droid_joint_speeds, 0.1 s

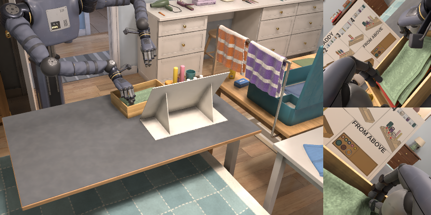R joints 56 -1 -91 74 -3 -81 94, 592 86 73, 37 -7 -93, 92 -10 37, 0, tips 16 41 123, 24 55 125, 6 58 125, -10 43 56, -22 42 51. L joints 64 84 -81 121 64 -34 18, 478 309 188, 14 -3 -99, -86 49 -13, 40, tips 15 -19 125, 23 -75 125, 6 -75 125, -10 -40 66, -21 -39 60. Torso joints 762. Base. Camera 1759 -908 1004, -58 62 -53, 71 70 3

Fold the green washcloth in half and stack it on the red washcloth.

[0.00, 0.00, 0.00, 0.00, 0.00, 0.00, 0.00, 1.00, -0.020, -0.150, 0.060, 0.010, 0.090, 0.020, 0.010, 0.080, 0.030, 0.000, -0.010, 0.010, -0.005, -0.004, 0.027, 0.00, 0.00, 0.00, 0.00, 0.00, 0.00, 0.00, 0.58, 0.000, 0.000, 0.000, 0.000, 0.000, 0.000, 0.000, 0.000, 0.000, 0.000, 0.000, 0.000, 0.000, 0.000, 0.000, 0.000, 0.000, 0.000, 0.00]
